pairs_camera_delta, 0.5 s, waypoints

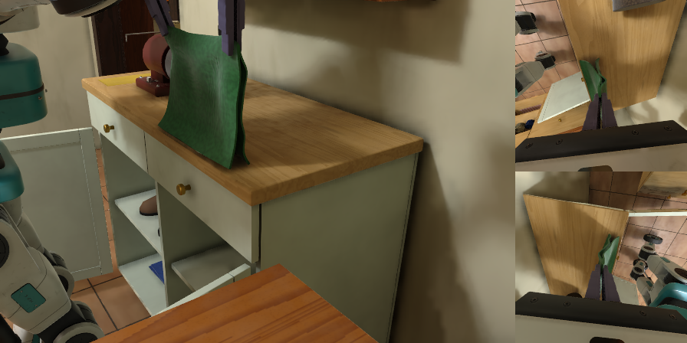R -46 -222 826, -3 70 71, -81 40 -43, 5. L -198 -313 1025, 36 91 18, 81 -40 42, 5. Camera 1226, 1 -91 -41

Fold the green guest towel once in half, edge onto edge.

R: position x=-66 y=-11 z=-55 rotation rx=+2.1 ry=-1.8 rz=+1.8 grip=-3 | L: position x=-67 y=-11 z=-55 rotation rx=-2.3 ry=+0.6 rz=+0.4 grip=-2
